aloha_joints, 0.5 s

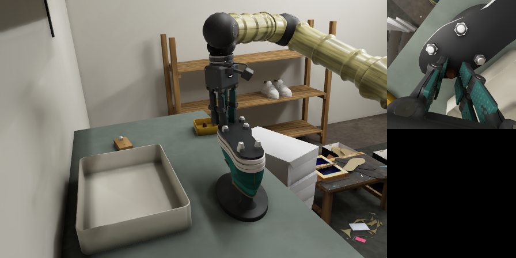R joints 120 54 80 120 -67 -95 -74, 590 -206 205, -1 -1 -100, 65 76 -1, 25. Torso joints 516. Base. Camera 581 648 517, 10 -92 -37, -99 -8 -7
[2.097, 0.948, 1.405, 2.096, -1.176, -1.661, -1.291, 0.22, 0.516, 0.000, 0.000, 0.000]

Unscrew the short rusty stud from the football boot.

[2.192, 0.935, 1.290, 2.094, -1.145, -1.605, -0.284, 0.22, 0.516, 0.000, 0.000, 0.000]
